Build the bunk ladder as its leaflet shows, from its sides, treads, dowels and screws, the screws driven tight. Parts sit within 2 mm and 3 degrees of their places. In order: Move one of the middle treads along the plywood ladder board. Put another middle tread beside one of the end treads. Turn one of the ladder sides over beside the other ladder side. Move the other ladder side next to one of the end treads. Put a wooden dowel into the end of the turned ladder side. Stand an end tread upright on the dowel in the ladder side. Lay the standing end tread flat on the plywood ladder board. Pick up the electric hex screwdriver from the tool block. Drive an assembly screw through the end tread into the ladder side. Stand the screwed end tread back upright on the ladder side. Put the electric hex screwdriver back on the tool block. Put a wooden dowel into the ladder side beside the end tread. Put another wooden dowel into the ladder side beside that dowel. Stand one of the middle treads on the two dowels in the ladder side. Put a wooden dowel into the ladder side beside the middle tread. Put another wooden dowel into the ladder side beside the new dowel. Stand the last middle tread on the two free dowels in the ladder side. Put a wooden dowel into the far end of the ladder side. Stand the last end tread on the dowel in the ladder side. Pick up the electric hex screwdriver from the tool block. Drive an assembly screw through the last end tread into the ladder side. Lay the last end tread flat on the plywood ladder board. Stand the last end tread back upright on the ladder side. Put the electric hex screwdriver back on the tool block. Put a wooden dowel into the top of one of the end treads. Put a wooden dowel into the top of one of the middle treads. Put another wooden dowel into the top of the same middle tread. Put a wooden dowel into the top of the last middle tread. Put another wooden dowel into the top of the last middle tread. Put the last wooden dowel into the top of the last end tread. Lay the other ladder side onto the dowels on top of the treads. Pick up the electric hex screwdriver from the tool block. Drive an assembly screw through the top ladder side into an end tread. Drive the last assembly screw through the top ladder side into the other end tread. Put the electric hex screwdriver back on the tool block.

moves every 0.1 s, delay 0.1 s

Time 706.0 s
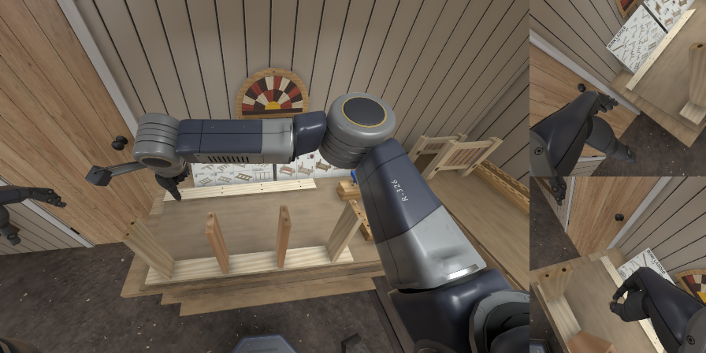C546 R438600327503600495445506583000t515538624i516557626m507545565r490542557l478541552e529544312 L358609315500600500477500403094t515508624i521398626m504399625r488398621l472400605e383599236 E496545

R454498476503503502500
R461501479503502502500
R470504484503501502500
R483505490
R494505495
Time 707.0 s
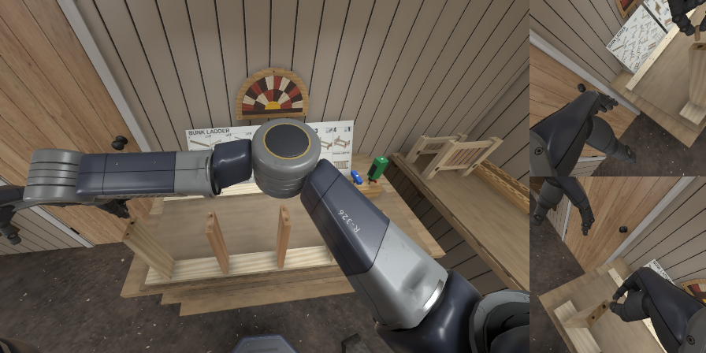C546 R416602317500600500448500586000t515538624i516557626m507545565r490542557l478541552e509549303 L359609315500600500477500403094t515508624i521398626m504399625r488398621l472400605e383599236 E496545

hold
R503499499e499497499
hold
hold
hold
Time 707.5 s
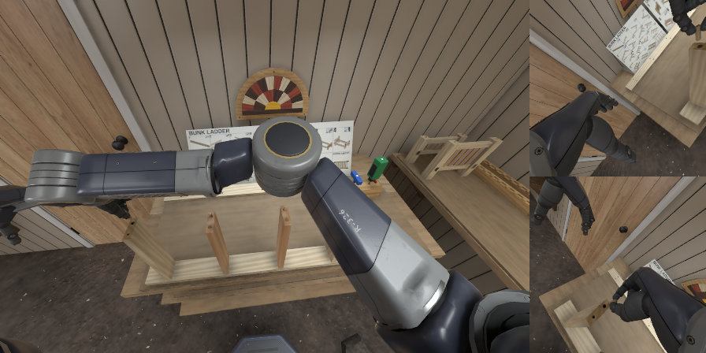C546 R416602317500600500448500586000t515538624i516557626m507545565r490542557l478541552e509548303 L359609315500600500477500403094t515508624i521398626m504399625r488398621l472400605e383599236 E496545

hold
R502503496503500501500
R503506493505500502500
R503506494504500502500
R502505497
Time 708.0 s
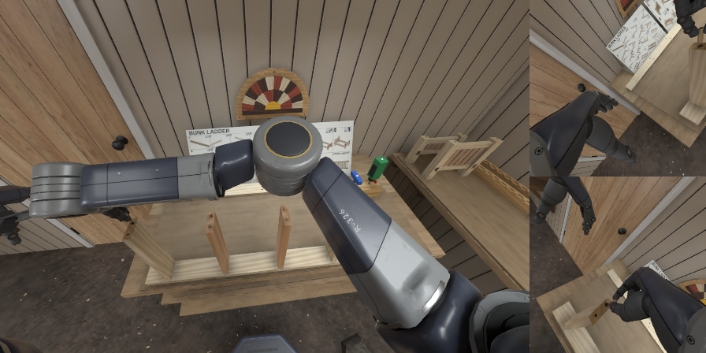C546 R416604316498600505448495585000t515538624i516557626m507545565r490542557l478541552e510548303 L359609315500600500477500403094t515508624i521398626m504399625r488398621l472400605e383599236 E496545

R501504499
R501504499
hold
hold
hold
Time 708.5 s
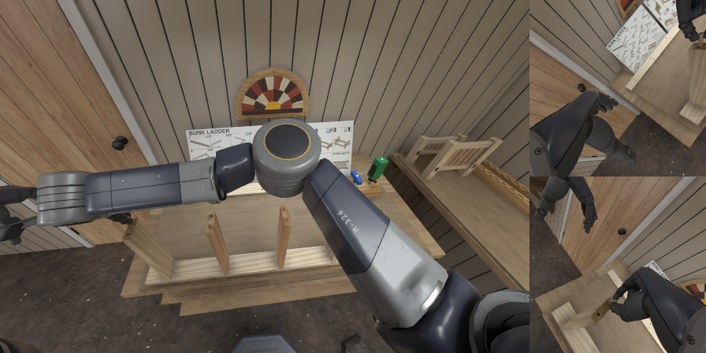C546 R416606316498600505448494585000t515538624i516557626m507545565r490542557l478541552e510549303 L359609315500600500477500403094t515508624i521398626m504399625r488398621l472400605e383599236 E496545

Rt501504499i501496499
Rt500501500i500499500
Rt500498500i500501500
Rt500497500i500503500
Rt500496500i499504500
Rt500494500i499506500m500500502r500500502l500500502
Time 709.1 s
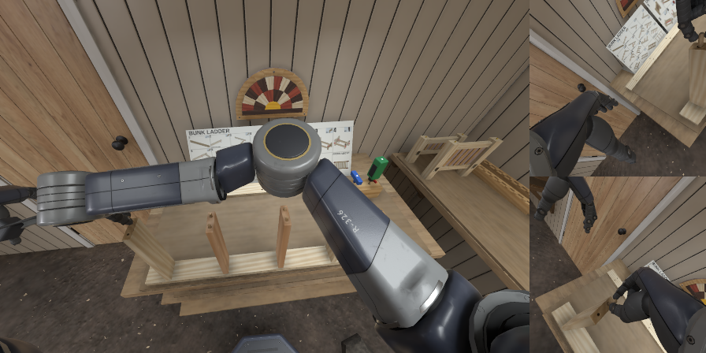C546 R416606316498600505448494585002t515535625i516559626m507545565r490542557l478541552e510549303 L359609315500600500477500403094t515508624i521398626m504399625r488398621l472400605e383599236 E496545

Ri499504500m500501504r500498503l500499504
Rm500499507r500499506
Rl501498505
Rm499500502r500500504
Rm499500502
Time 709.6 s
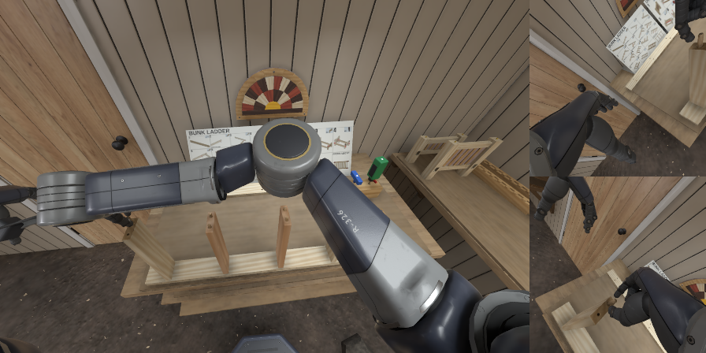C546 R416606316498600505448494585008t515530625i515564626m507544571r490540564l479539558e510549303 L359609315500600500477500403094t515508624i521398626m504399625r488398621l472400605e383599236 E496545

Rm500500502r500500502l500500501
Rm500500502l500500501
Rm500500502
R501498499r500500501
R501494499
R502492499499500500500
R502491499496500498500
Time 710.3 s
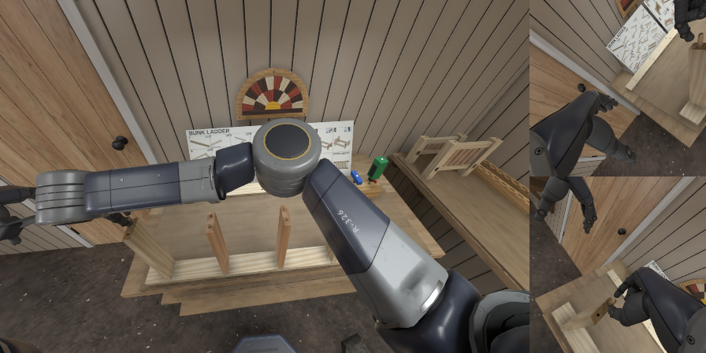C546 R416604316498600505448495585008t515530625i515564626m506544574r490540566l478539560e510549303 L359609315500600500477500403094t515508624i521398626m504399625r488398621l472400605e383599236 E496545

R500493502495500498500
R497496504
R497499506
R496499507
R497502505
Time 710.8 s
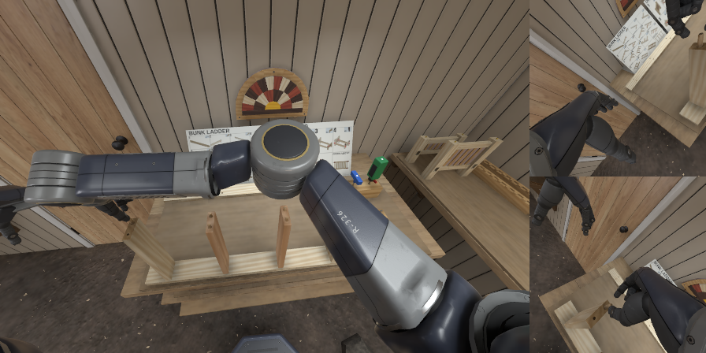C546 R415602318500600500448500586008t515530625i515564626m506544574r490540566l478539560e508549302 L359609315500600500477500403094t515508624i521398626m504399625r488398621l472400605e383599236 E496545

R500507501
R502510498e498502499
R502512497
R502515497
R502518498
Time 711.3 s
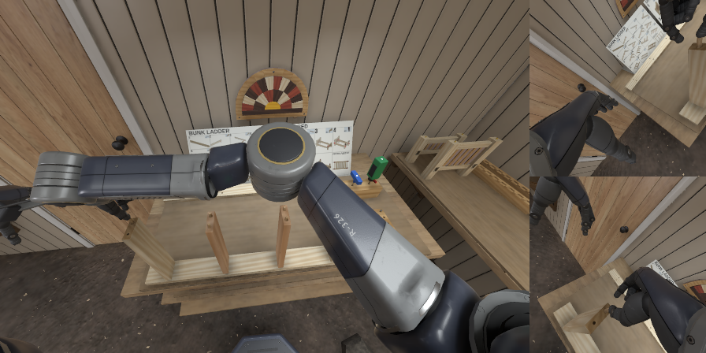C546 R413605319499600500448500585006t514533624i515564626m506544574r490540566l478539560e507550302 L358609315500600500477500403094t515508624i521398626m504399625r488398621l472400605e382599236 E496545

R502520499t501496501
R501523499t502495502
R502523499t503493502
R502521499t504492503
Rt504491503
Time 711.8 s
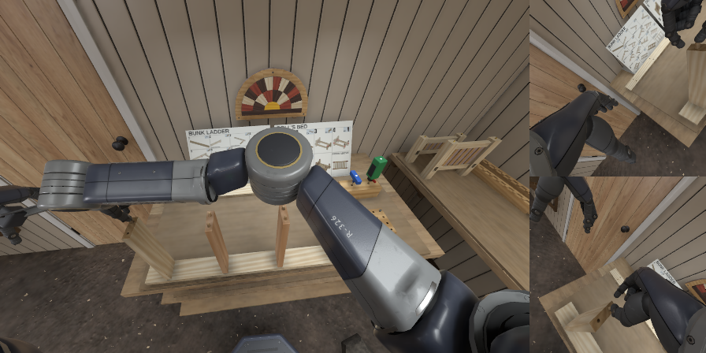C545 R413607319498600500448499585003t513536622i515564626m506544574r490540566l478539560e506552303 L358609316500600500477500403094t515508624i521398626m504399625r488398621l472400605e381599237 E496545

Rt505489504
Rt505488504
Rt506487504
Rt506487504
R502522499t506486504
R502525499t506486504
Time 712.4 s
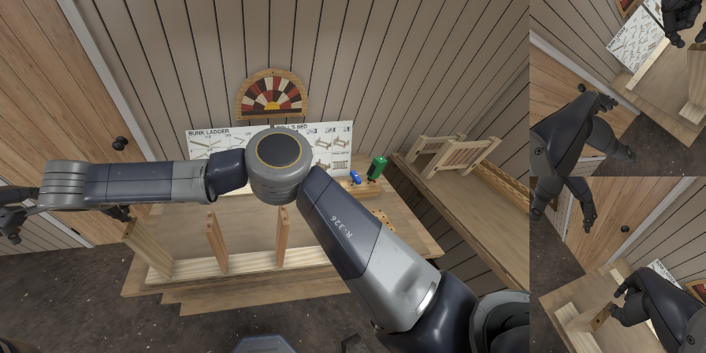C546 R413607319499600500448499585005t514534623i515564626m506544574r490540566l478539560e506552303 L358609316500600500477500403094t515508624i521398626m504399625r488398621l472400605e381599237 E496545

R502525499t507485504
Rt507485504
R501524498t507484504
R501524498t507483504
hold
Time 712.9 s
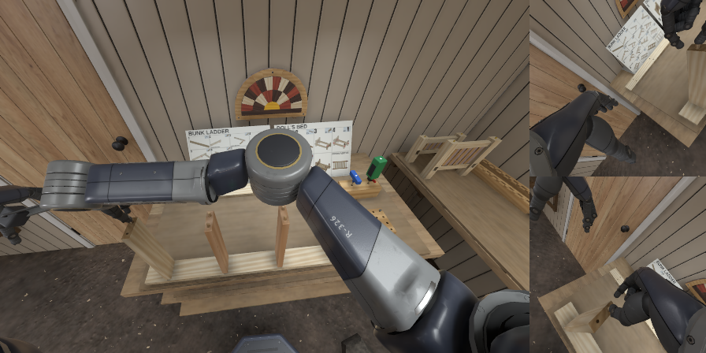C546 R412608320498600500448499585006t515533624i515564626m506544574r490540566l478539560e506552303 L358609316500600500477500403094t515508624i521398626m504399625r488398621l472400605e381599237 E496545

Rt507483504
Rt507482503
R501522497
R502518497
R502509496
R502497496
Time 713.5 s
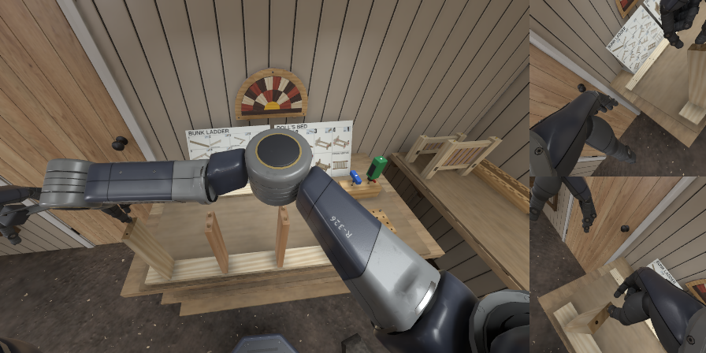C546 R413607320499600500448500586008t516531625i515564626m506544574r490540566l478539560e506552303 L358609316500600500477500403094t515508624i521398626m504399625r488398621l472400605e382599237 E496545

R508486492e506487502
R518475489502501500500t498500500
R531472484503502500500t495511498
R541475479502503500500t494513498
R546480478501504500500t496510498
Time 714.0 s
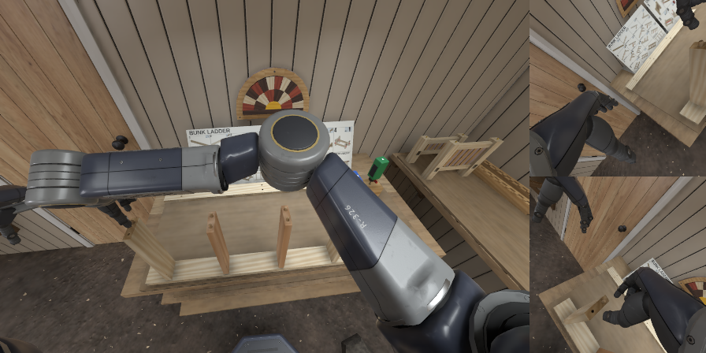C546 R423598314500600502450498586016t518523626i515564626m506544574r490540566l478539560e517543306 L359609315500600500477500403094t515508624i521398626m504399625r488398621l472400605e383599236 E496545

R547482479501504499500e529491512
R548484481500504499500
R549486482498505500500e531501513
R551487483497505500500e533502512
R553489485496505501500e537499510
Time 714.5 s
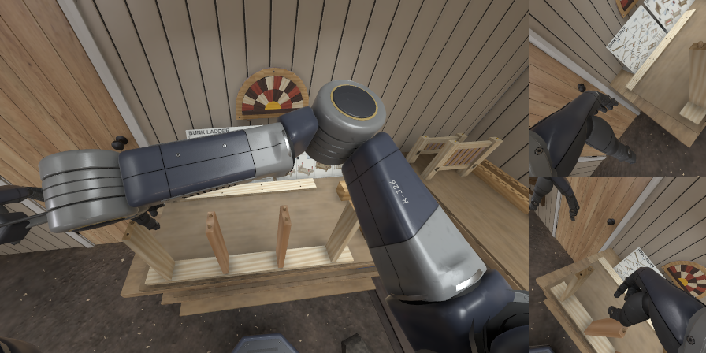C546 R451588303499600501458499591009t515530625i515564626m506544574r490540566l478539560e534539313 L358609315500600500477500403094t515508624i521398626m504399625r488398621l472400605e383599236 E496545

R554490487495506501500e539496507
R554492489495505501500e542499506
R554494490494505502500e547503504
R554495492494505503500e551507502
R555496493494504503500e556509498
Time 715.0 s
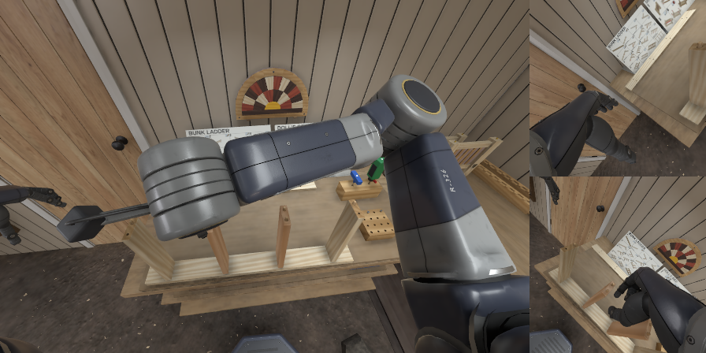C546 R476585298495600494466504594009t515530625i515564626m506544574r490540566l478539560e559540315 L358609315500600500477500403094t515508624i521398626m504399625r488398621l472400605e382599236 E496545

R556497494493503504500e564512492
R557498495493502505500e569522486
R557499496493501505500e570530478
R556501498494501505500e573530465
R556502499494500505500e571538454
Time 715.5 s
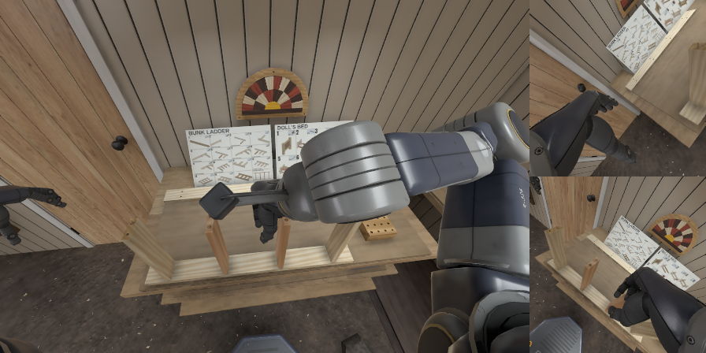C546 R506584295486598483469512594009t515530625i515564626m506544574r490540566l478539560e596551305 L358609315500600500477500403094t515508624i521398626m504399625r488398621l472400605e382599236 E496545

R556502500495498506500
R556504501496497506500e552562437
R556507502497496505500e541553426
R555508504498495505500e528548423
R553510505500494504500e514543429
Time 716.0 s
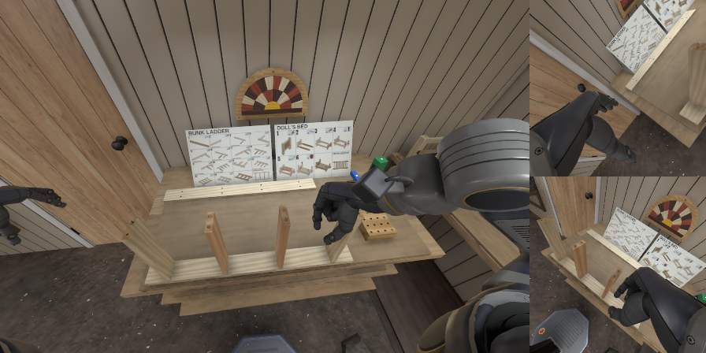C546 R535586296477594475463515592009t515530625i515564626m506544574r490540566l478539560e622581269 L358609315500600500477500403094t515508624i521398626m504399625r488398621l472400605e382599236 E496545

R552513505502493503500e502537438
R551516506503492501500e494536452
R550519507504492500500e488534464
R548523508505492499500e486531472
R546526508505493498500e485526478
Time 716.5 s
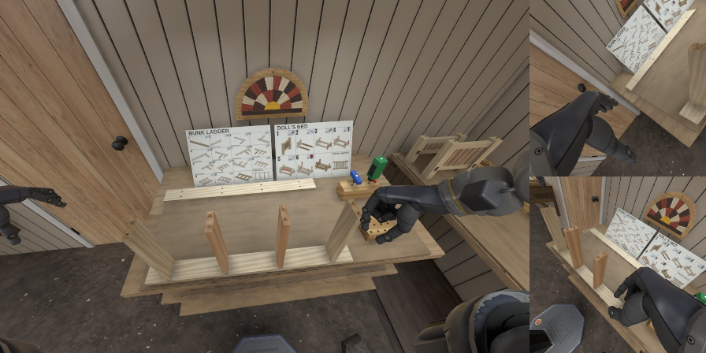C546 R562595300475594476451510587009t515530625i515564626m506544574r490540566l478539560e619601244 L358609316500600500477500403094t515508624i521398626m504399625r488398621l472400605e382599236 E496545

R544528508506494497500e485522482
R542530509506495497500e486519485
R541533509506496496500e487516487
R540534510506498495500e488514489
R538535511506499494500e485516494
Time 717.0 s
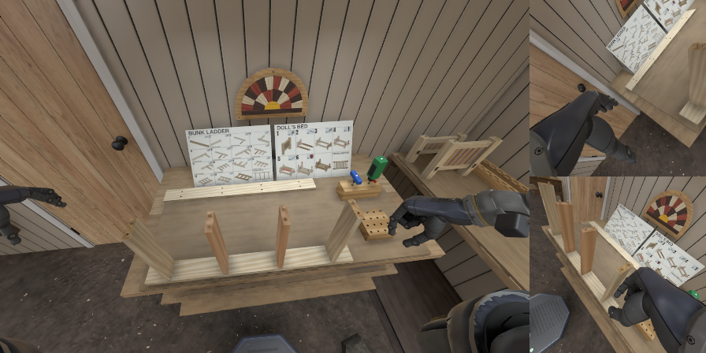C546 R586612306481597483444503582009t515530625i515564626m506544574r490540566l478539560e611611235 L358609316500600500477500403094t515508624i521398626m504399625r488398621l472400605e382599236 E496545

R537536511506500494500e485516497
R536537512506501495500e487513496
R536538512505503495500e490510496
R535538512504504494500e491508498
R534538513504505494500e488512504
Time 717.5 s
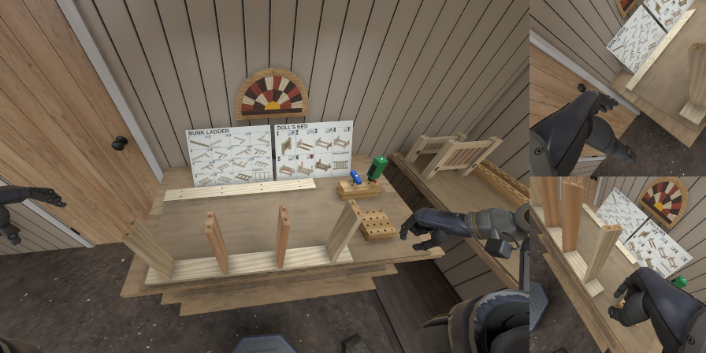C546 R606632313490599493446501584009t515530625i515564626m506544574r490540566l478539560e604618234 L358609316500600500477500403094t515508624i521398626m504399625r488398621l472400605e382599236 E496545

R533538513504506494500e483518512
R531537513504506494500e481519517
R526530511503505495500e485513515
R518520507502503497500e490508512
R510510503502501498500e493505508
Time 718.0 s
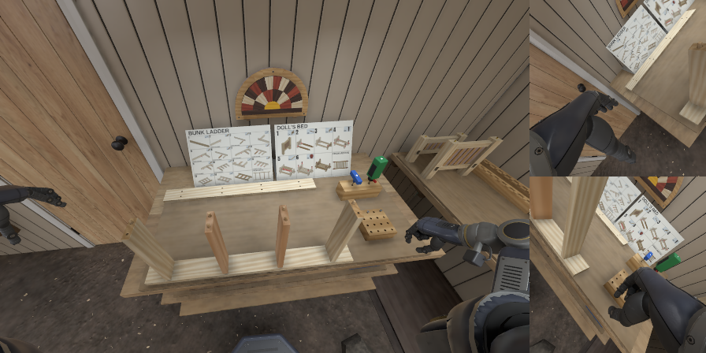C546 R622651320498600499454500589009t515530625i515564626m506544574r490540566l478539560e597625240 L358609316500600500477500403094t515508624i521398626m504399625r488398621l472400605e382599236 E496545

R503503501
hold
R500499499
hold
hold
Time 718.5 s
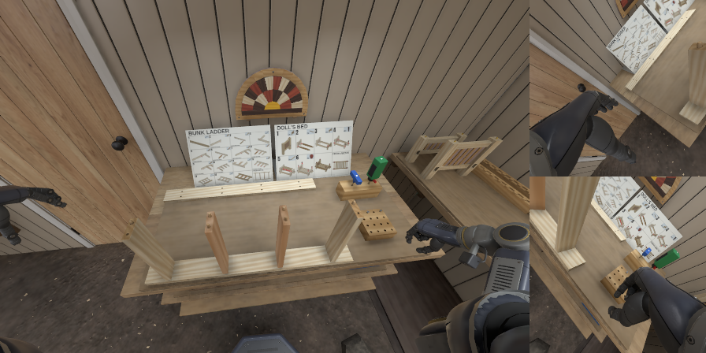C546 R624653321499600500454500589009t515530625i515564626m506544574r490540566l478539560e596626241 L358609315500600500477500403094t515508624i521398626m504399625r488398621l472400605e382599236 E496545

hold
hold
R499500500
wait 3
Rt500499500i500502500m500500501
Rt500491502i500512502m499501510r500499505l501500501
Rt500476502i502527502m498514535r499502525l502497513
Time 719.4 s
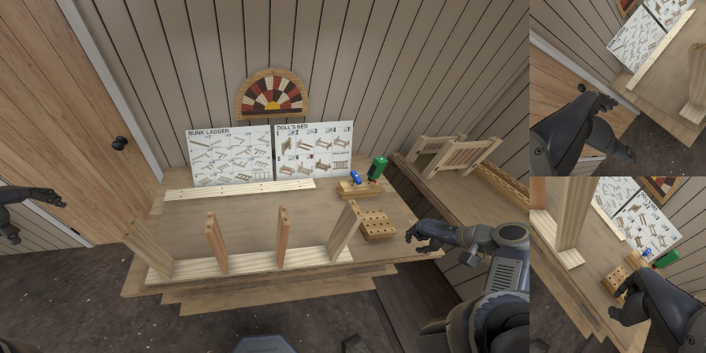C546 R623653321499600500454500589017t515525626i515571627m506544580r490539569l479539560e595626241 L358609315500600500477500403094t515508624i521398626m504399625r488398621l472400605e382599236 E496545

Rt500464499i502535499m498536547r498528550l499509538
Rt500467497i505530496m499557539r496554550l493541547
Ri505517496m500545518r498564529l492565529
Rm500530503r500542507l494556506
Rm500513499r501519498l499528494
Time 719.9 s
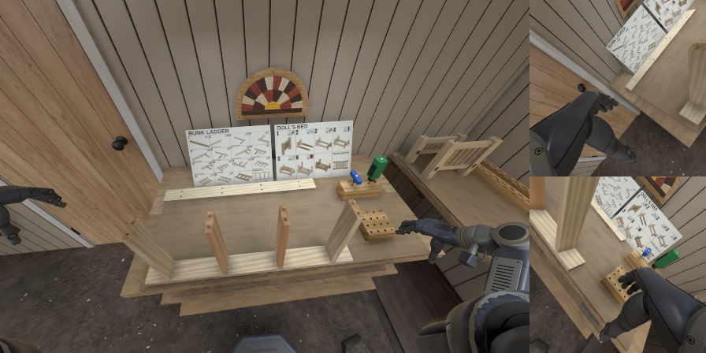C546 R623653321499600500454500589096t515489623i521603625m504602626r487603622l472599605e595626241 L358609315500600500477500403094t515508624i521398626m504399625r488398621l472400605e382599236 E496545

Rr501506499l500510496
hold
Rr500502500 B502500494
B507501480
B512503462
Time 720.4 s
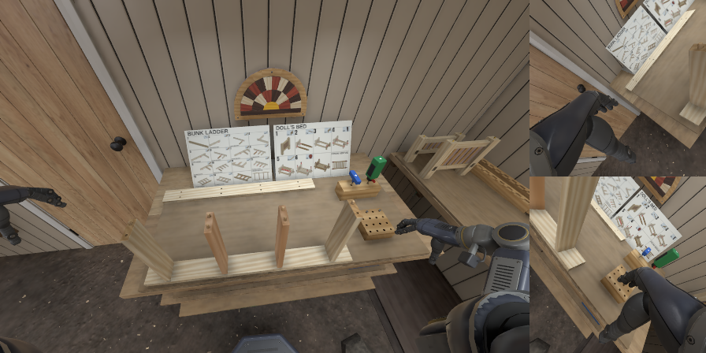C545 R623653321500600500454500589096t515488623i521603625m504606625r488607622l472603603e596626243 L358609316500600500477500403094t515508624i521398626m504399625r488398621l472400605e382599237 E496545

B517504447
B519503441
B519503443
B516503453
B510502469
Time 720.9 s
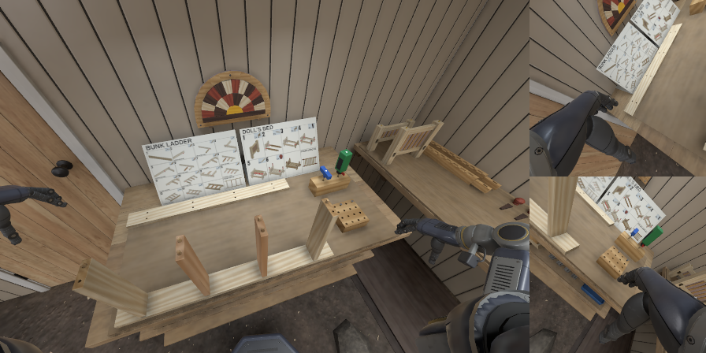C546 R623653321499600500454500589096t515488623i521603625m504606625r488607622l472603603e596626240 L358609315500600499477499403094t515508624i521398626m504399625r488398621l472400605e382599235 E496545

B504500488
hold
hold
hold
hold
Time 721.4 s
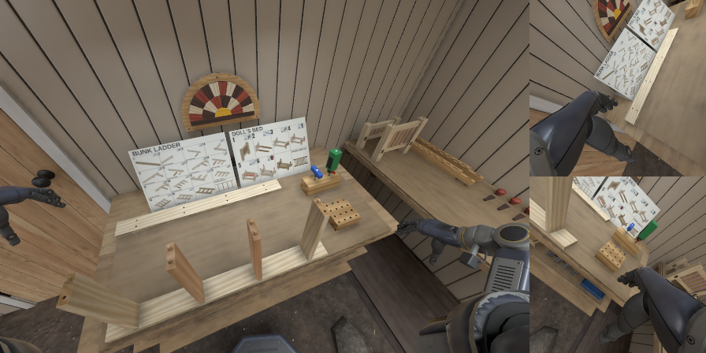C546 R623653321499600500455499589096t515488623i521603625m504606625r488607622l472603603e595626242 L358609316500600500477500403094t515508624i521398626m504399625r488398621l472400605e382599237 E496545

hold
hold
hold
hold
hold
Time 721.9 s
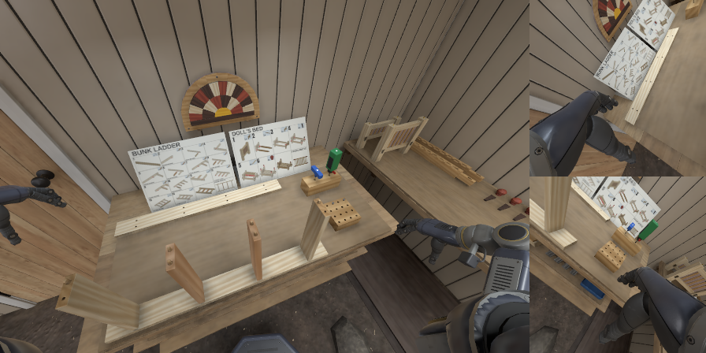C546 R623653321499600500454500589096t515488623i521603625m504606625r488607622l472603603e595626242 L358609315500600500477500403094t515508624i521398626m504399625r488398621l472400605e382599236 E496545

hold
hold
hold
hold
hold
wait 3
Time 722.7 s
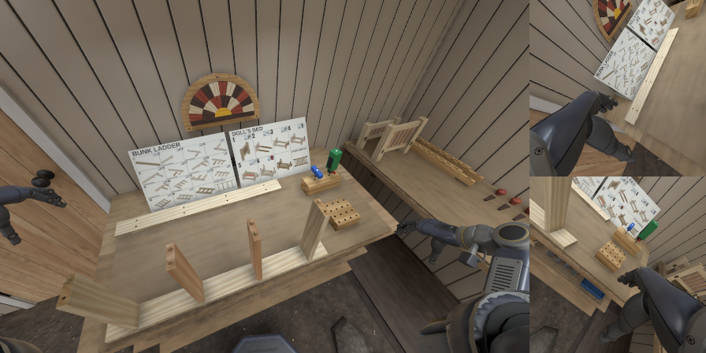C546 R623653321499600500454500589096t515488623i521603625m504606625r488607622l472603603e595626241 L358609315500600500477500403094t515508624i521398626m504399625r488398621l472400605e382599236 E496545

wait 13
L506499502498499501500t500498500i500502500m500501500r500503500l500501501
L514499505495497501500t500488502i500504501m500504500
L525499510491495502500t500497500i500501500m500502500
L534499514487493504500t500490502i500505501m500504501
L540499517485492504500t501478501i500512502m500507501
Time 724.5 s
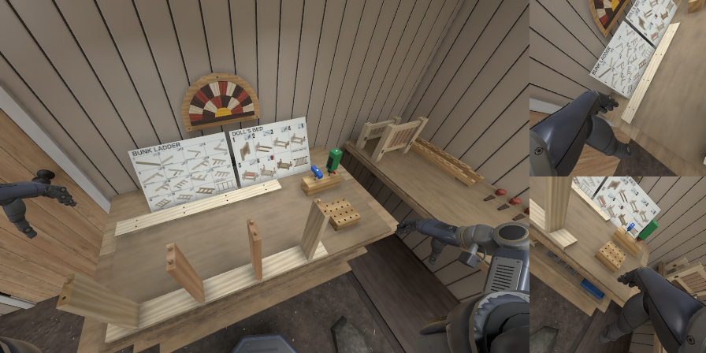C546 R623653321500600500454500589096t515488623i521603625m504606625r488607622l472603603e596626242 L368609319497599487484486402084t515501625i521402626m504402625r488401621l472401605e381598241 E496545

L541499518485491504500t500504499i500500499m500499500e496484529
L542498517485491505500m500498500e496479532
L543497516485491505500e495469533
L544496516485491506500e496459535
L545496516486491507500e500452538
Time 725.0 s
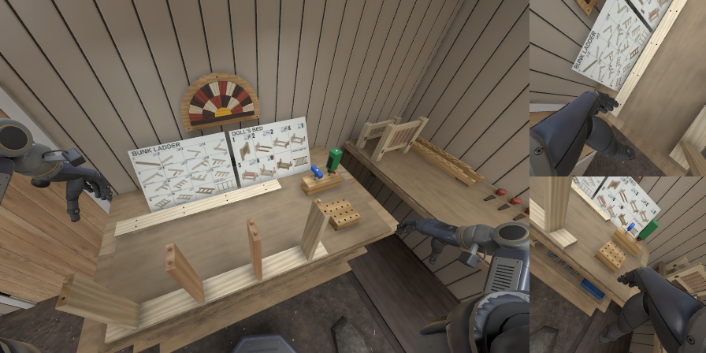C546 R623653321500600500454500589096t515488623i521603625m504606625r488607622l472603603e596626241 L393608329491589455505455411088t515504624i521402625m504402626r488401621l472401605e379583258 E496545

L547495516486491507500e507449542
L548494515486491508500e515449545
L549494515487492509500e526451549
L550494515488492510500e536455550
L550494516490492512500e546461550
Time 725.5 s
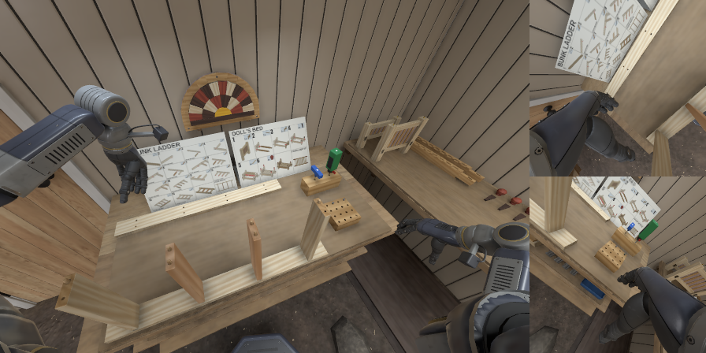C546 R623653321500600500454500589096t515488623i521603625m504606625r488607622l472603603e595626241 L416605336487574434525439425088t515505624i521402625m504402626r488401621l472401605e389556283 E496545

L550495517491493513500e555466547
L549499519494494513500e561474542
L546503522497495513500
L538512526502497511500
L529522529506498510500
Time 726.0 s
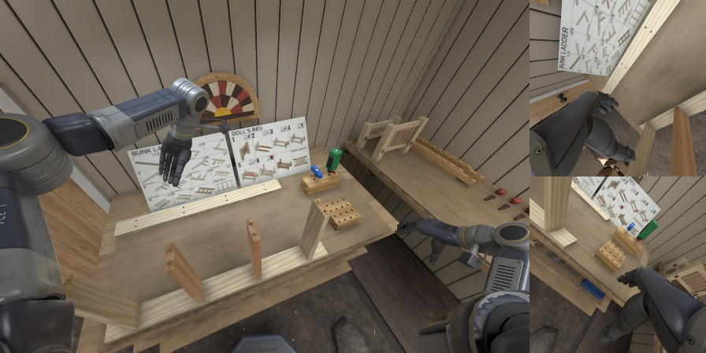C546 R623653321499600500454500589096t515488623i521603625m504606625r488607622l472603603e595626241 L440605348478564426547441434088t515505624i521402625m504402626r488401621l472401605e419548304 E496545

L515531529510499507500
L504537529513500503500
L496541528515500500500
L491543526515501498500e498518501
L488543525516502496500
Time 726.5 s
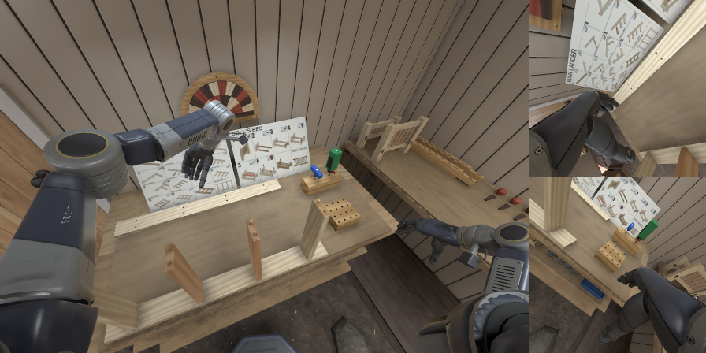C546 R623653320499600500454500589096t515488623i521603625m504606625r488607622l472603603e595626241 L443626365475577442552460424088t515505624i521402625m504402626r488401621l472401605e428558309 E496545

L486543524516502495500
L486545522515502494500
L485545520515502493500
L485546519516502492500e484524493
L486547518516503491500e486524493
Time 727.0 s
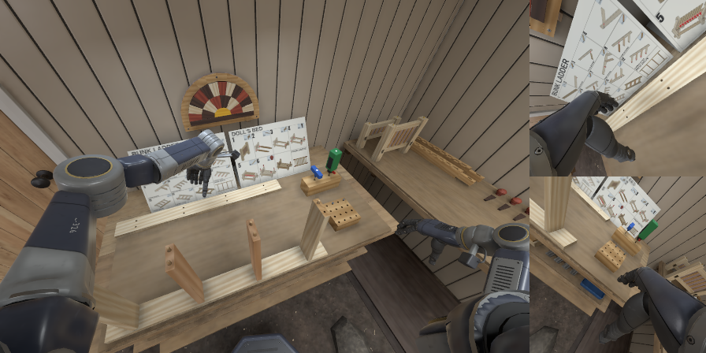C546 R623653320499600500454500589096t515488623i521603625m504606625r488607622l472603603e595626241 L437650378482592466546477414088t515505624i521402625m504402626r488401621l472401605e422571307 E496545

L488547516516504490500
L489547514517505490500
L491544511516505491500
L494539508514505492500
L496529505511504493500e497520492
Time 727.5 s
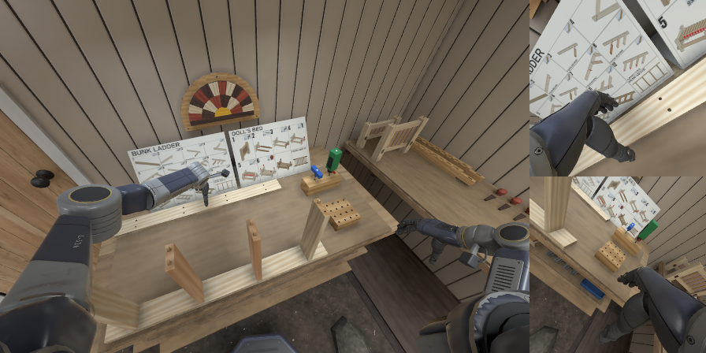C546 R623653321499600500454500589096t515488623i521603625m504606625r488607622l472603603e595626241 L433674387496600493536495407088t515505624i521402625m504402626r488401621l472401605e416586301 E496545

L497518502507503495500
L498507500504502498500
hold
hold
hold
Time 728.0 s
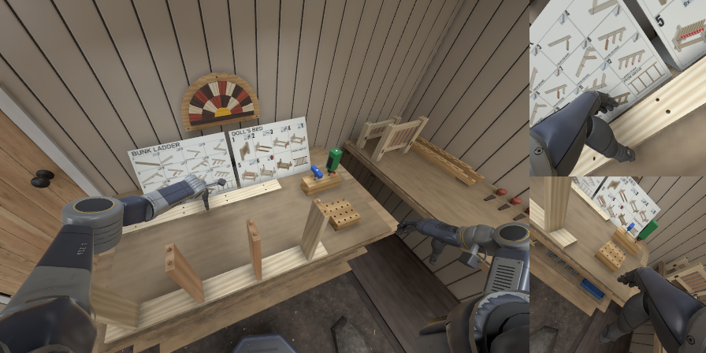C546 R623653321499600500454500589096t515488623i521603625m504606625r488607622l472603603e595626241 L432679388500600500533500406088t515505624i521402625m504402626r488401621l472401605e415589300 E496545

hold
hold
L499499499
hold
hold
hold
hold
hold
hold
L499499498
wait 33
L500505498
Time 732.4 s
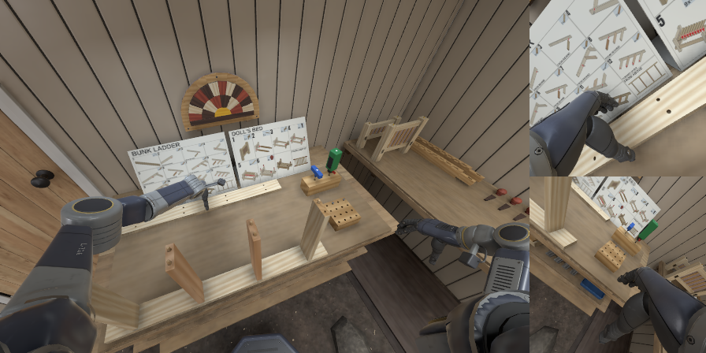C546 R623653321499600500454500589096t515488623i521603625m504606625r488607622l472603603e595626241 L432680388500600500533500406088t515505624i521402625m504402626r488401621l472401605e415589300 E496545

L500511497
L500516497500500499500
L500518498
L500515498
L499510498
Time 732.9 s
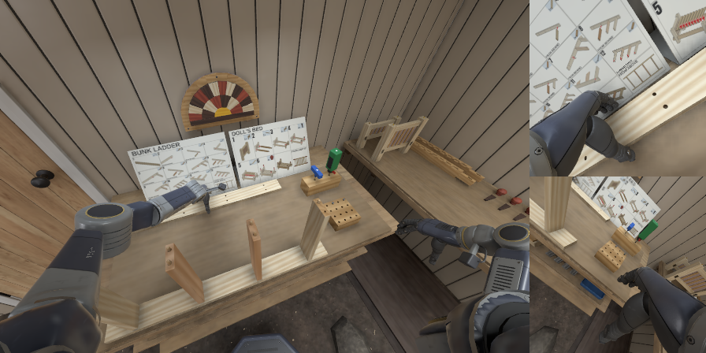C546 R623653321499600500454500589096t515488623i521603625m504606625r488607622l472603603e595626241 L432687388500600500533500406088t515505624i521402625m504402626r488401621l472401605e419594299 E496545

hold
hold
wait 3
Lt500496500i500505500m500503500r500505500l500501500
Lt500495500i500506500m500504500r500506500l500501501
Lt500495500m500504500r500506500
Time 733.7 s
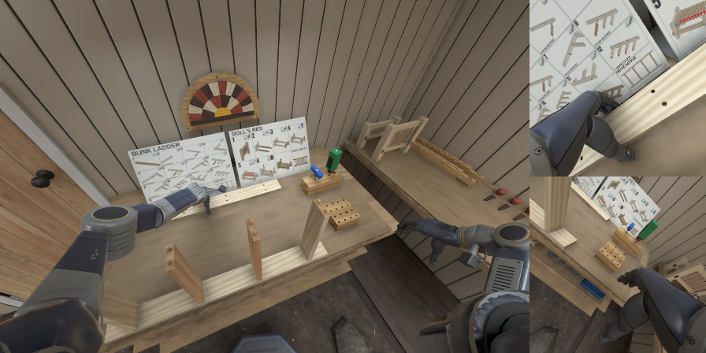C546 R623653321499600500454500589096t515488623i521603625m504606625r488607622l472603603e595626241 L432689388500600500533500406084t515503624i521404625m504404626r488403621l472402605e420595299 E496545

Lt500495500i500505500m500504500r500506500l500505502
Lt500495500i500506500m500504500r500506500l500501500
Lt500495500i500506500m500505500r500506500l500501500
Lt500496500i500506500m500505500r500506500l500506502
Lt500496500i500501500m500505500r500505500l500513503
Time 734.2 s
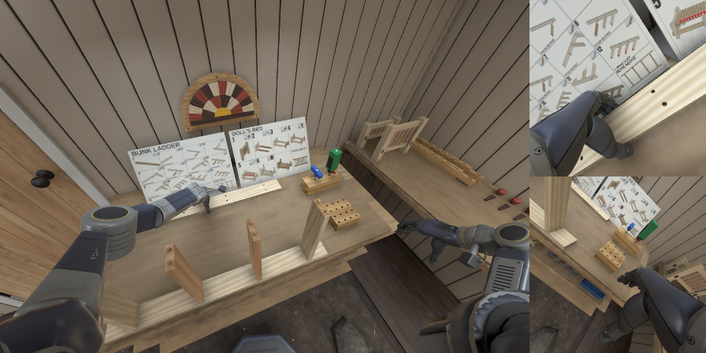C546 R623653321499600500454500589096t515488623i521603625m504606625r488607622l472603603e595626241 L432689388500600500533500406070t515496624i521412625m504410626r488413621l472404606e420595299 E496545

Lt500501500m500505500r500501500
Lm500505500l500508501
Lt500489500i500507500m500502499r500501500l500501500
Lt502462494i500520498m500508498r500505500
Lt505441482i500531495m500515497r500508500
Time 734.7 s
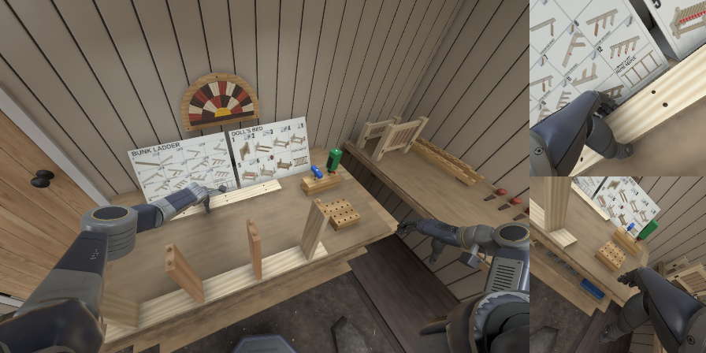C546 R623653321499600500454500589096t515488623i521603625m504606625r488607622l472603603e595626241 L432689388500600500533500406065t515494624i521414625m504414625r488414621l473417609e420595299 E496545

Lt506436476i500535493m501518496r500509499
Lt506437475i499537492m501521496r500510499l500502500
Lt506437474i499538491l500503500
hold
hold
hold
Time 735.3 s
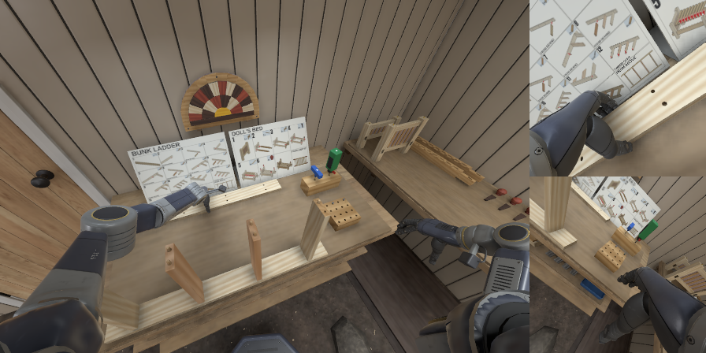C546 R623653321499600500454500589096t515488623i521603625m504606625r488607622l472603603e595626241 L432689388501600500533499406063t516492625i520414625m504414625r487415621l473420609e420595299 E496545

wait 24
Lt504437474r502510499
hold
hold
hold
hold
hold
hold
hold
hold
hold
hold
hold
hold
hold
hold
hold
hold
hold
hold
hold
hold
hold
hold
hold
